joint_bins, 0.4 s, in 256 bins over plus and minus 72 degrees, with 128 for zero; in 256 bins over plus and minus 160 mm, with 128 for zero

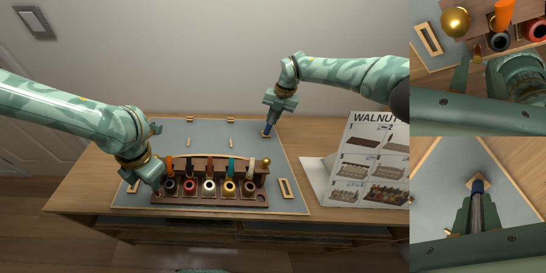R joints 109 23 -122 52 -90 88 -153, 649 -255 103, 0 0 -100, -50 -87 0, 16. L joints 125 39 -123 134 114 -77 81, 357 156 115, 0 0 -100, -50 -86 0, 26. Torso joints 272. Base. Camera 173 3 506, 68 2 -73, 3 -100 0

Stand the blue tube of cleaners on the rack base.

135 131 128 137 127 131 131 24 128 128 128 128 128 128 128 59 128 128 128 128
